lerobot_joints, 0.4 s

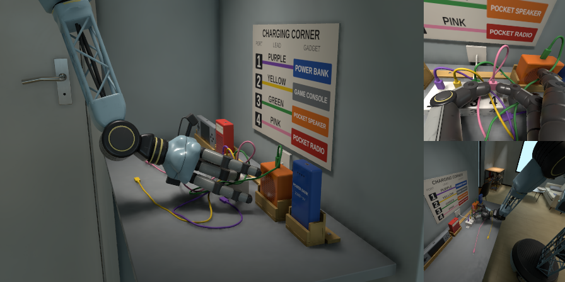R joints -65 77 -26 106 -151 56 -69, 714 457 58, 89 31 -35, 34 -94 4, 9, tips 0 -19 159, 30 96 176, 0 13 162, -30 96 176. Torso joints 633. Camera 773 -483 393, -11 96 -27, 99 11 -2
{"j1.pos": -65.3, "j2.pos": 76.5, "j3.pos": -25.7, "j4.pos": 105.8, "j5.pos": -151.4, "j6.pos": 56.3, "j7.pos": -68.9, "grip.pos": 6, "thumb_x.pos": 0.0, "thumb_y.pos": -19.2, "thumb_z.pos": 158.8, "index_x.pos": 30.3, "index_y.pos": 95.7, "index_z.pos": 175.8, "middle_x.pos": 0.0, "middle_y.pos": 12.6, "middle_z.pos": 161.7, "ring_x.pos": -30.3, "ring_y.pos": 96.2, "ring_z.pos": 176.1, "t1.pos": 633.2}

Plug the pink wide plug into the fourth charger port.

{"j1.pos": -65.4, "j2.pos": 76.5, "j3.pos": -25.8, "j4.pos": 105.7, "j5.pos": -151.3, "j6.pos": 55.9, "j7.pos": -69.1, "grip.pos": 19, "thumb_x.pos": 0.0, "thumb_y.pos": -28.0, "thumb_z.pos": 158.6, "index_x.pos": 30.3, "index_y.pos": 121.7, "index_z.pos": 159.2, "middle_x.pos": 0.0, "middle_y.pos": 26.9, "middle_z.pos": 159.6, "ring_x.pos": -30.3, "ring_y.pos": 124.2, "ring_z.pos": 157.0, "t1.pos": 633.1}
